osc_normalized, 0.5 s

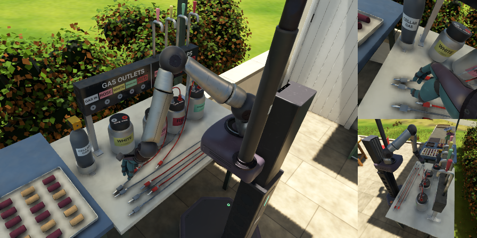R 339 409 102, -10 28 -96, 97 -20 -16, 20, tips 15 29 125, 24 64 126, 6 65 125, -10 40 66, -21 39 59. Base. Camera -287 766 993, 53 -57 -62, -70 -71 5

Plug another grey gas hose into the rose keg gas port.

[0.012, 0.101, -0.125, -0.181, -0.109, 0.155, 0.58, 0.000, 0.000, 0.000, 0.000, 0.000, 0.000, 0.000, 0.000, 0.000, 0.000, 0.000, 0.000, 0.000, 0.000, 0.000, 0.000, 0.000, 0.000]
